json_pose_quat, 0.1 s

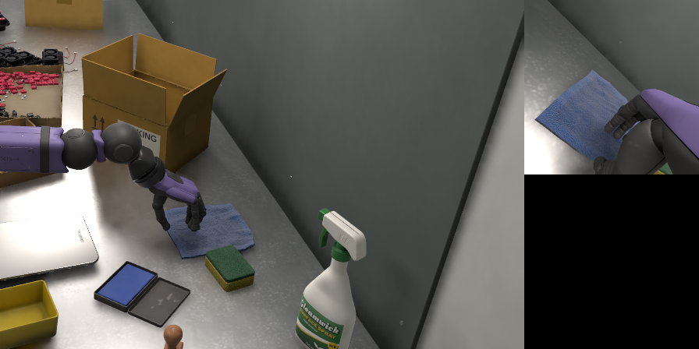R 573 -86 41, 4 -7 -100, 100 -4 4, 34, tips 14 23 122, 21 72 123, 4 72 123, -12 73 120, -28 75 108. Camera 162 -1184 908, 40 75 -53, 91 -40 13
{"arm": {"position": [0.573, -0.086, 0.041], "rotation": [0.041, 0.720, 0.693, -0.012], "gripper": 0.034, "thumb": [0.014, 0.023, 0.122], "index": [0.021, 0.072, 0.123], "middle": [0.004, 0.072, 0.123], "ring": [-0.012, 0.073, 0.120], "little": [-0.028, 0.075, 0.108]}}

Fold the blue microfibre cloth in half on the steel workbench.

{"arm": {"position": [0.573, -0.084, 0.038], "gripper": 0.035, "thumb": [0.015, 0.023, 0.122]}}
